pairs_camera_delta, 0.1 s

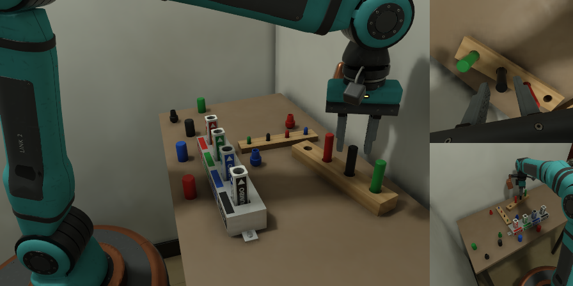R 259 4 566, 9 87 49, -94 -9 33, 36. Camera 402, -9 -87 -49

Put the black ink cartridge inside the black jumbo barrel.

position x=+1 y=+3 z=+1 rotation rx=+0.0 ry=+0.0 rz=-0.1
